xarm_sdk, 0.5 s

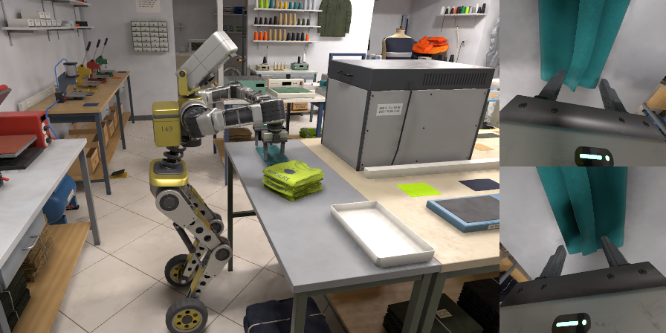R 401 -103 904, 2 0 -100, 100 -3 2, 66. L 409 93 904, 1 0 -100, -100 4 -1, 66. Base. Camera -68 -1519 1457, 23 90 -38, 97 -24 2
right.set_servo_cartesian([401.2, -102.7, 904.1, 178.9, 0.0, 88.1])
right.set_gripper_position(511)
left.set_servo_cartesian([409.2, 92.6, 903.9, -179.5, -0.1, -92.1])
left.set_gripper_position(507)
base.move(0.0, 0.0, 0.0)

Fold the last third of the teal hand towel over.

right.set_servo_cartesian([397.9, -103.2, 905.4, 184.7, 0.0, 88.1])
left.set_servo_cartesian([406.3, 92.3, 905.5, -185.0, 0.0, -92.1])
left.set_gripper_position(508)
